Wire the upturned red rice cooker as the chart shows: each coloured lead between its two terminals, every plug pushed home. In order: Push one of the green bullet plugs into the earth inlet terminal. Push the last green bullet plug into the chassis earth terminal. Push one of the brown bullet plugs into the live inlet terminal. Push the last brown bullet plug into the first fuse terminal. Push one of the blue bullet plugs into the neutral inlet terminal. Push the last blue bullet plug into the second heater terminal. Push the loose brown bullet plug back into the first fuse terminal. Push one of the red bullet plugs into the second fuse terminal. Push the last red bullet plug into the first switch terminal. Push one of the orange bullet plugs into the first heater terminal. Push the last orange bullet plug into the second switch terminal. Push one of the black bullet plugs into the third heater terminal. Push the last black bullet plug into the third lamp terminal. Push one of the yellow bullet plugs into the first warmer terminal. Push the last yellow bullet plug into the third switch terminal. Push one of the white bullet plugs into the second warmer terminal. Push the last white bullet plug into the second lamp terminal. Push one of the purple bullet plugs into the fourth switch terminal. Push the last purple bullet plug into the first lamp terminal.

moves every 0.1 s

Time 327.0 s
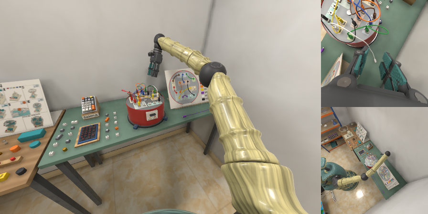C534 R479563458478595477436504577040e557537373 E482534

R494554511511476485500e477515506
R496559506507475485500e484516504
R499559501506475485500e493515504
R502555497507476487500e505514504
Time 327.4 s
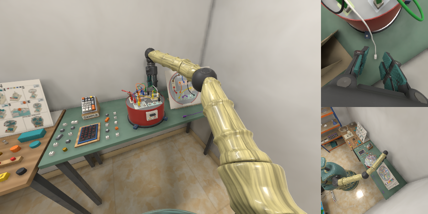C534 R478588460506599485414513550040e549544375 E482534

R502550496509479491500e515509503
R502541497508484494500e517508501
R501530498e511509501
R499519499502497499500e505508502
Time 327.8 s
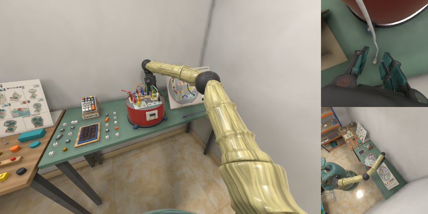C534 R478603459515599495407516534040e555548376 E482534

R500508500e502504501
hold
hold
hold
R499501500
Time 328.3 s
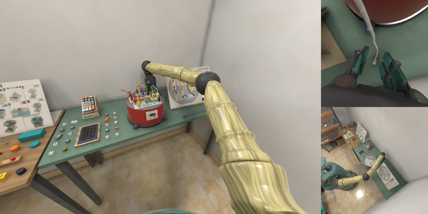C534 R479605459516599496407516533040e555549376 E482534

R499503500499499501500
R498505500499498501500
R499505500499498501500
R499505499499498500481
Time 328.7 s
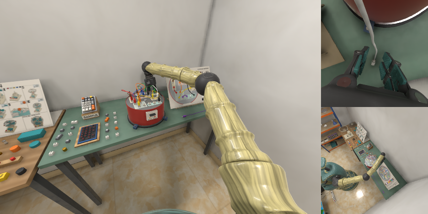C534 R478606459514599495406515531040e555550376 E482534

R499505499499498500500
R499506500
R500506500
R500505499
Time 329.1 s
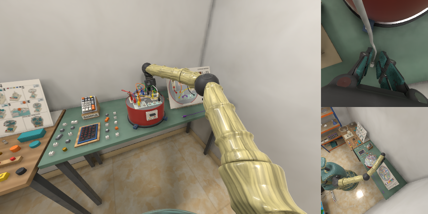C534 R478609459515599495406515529021e555551377 E482534

R500505499
R500505500
R500506500
R499505500
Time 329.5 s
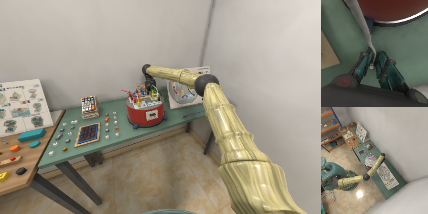C534 R478612459515599495406515529021e555552377 E482534

R499505500
R500505500
R500505500
R500504500
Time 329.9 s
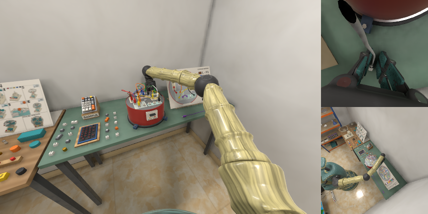C534 R478614459514599495406515529021e555553377 E482534

R500503499
R500503499
hold
R500503500
R500504500
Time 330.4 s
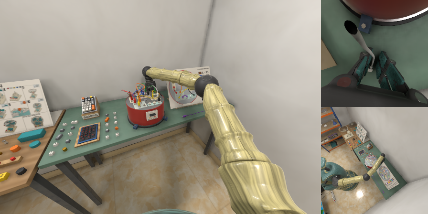C534 R478615459514599495406515529021e555553377 E482534

R500500500
hold
hold
hold
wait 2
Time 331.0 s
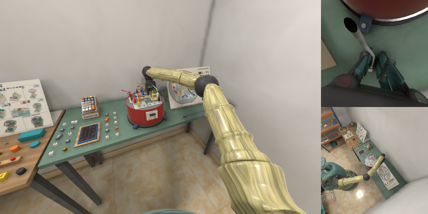C534 R478615459514599495406515529021e555553377 E482534

R500500499500500500488
hold
hold
R499499500
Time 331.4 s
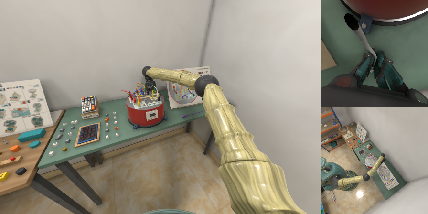C534 R478615459514599495406515529010e555553377 E482534

hold
hold
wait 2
R500484500
R500467499500502500500
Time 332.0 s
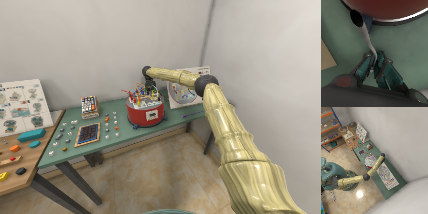C534 R478613459515599495406515529010e555552377 E482534

R498451496501510501500e501479494
R497446494502519503500e504478494
R498445494502525504500e505476493
R498447493502527503500e504477492
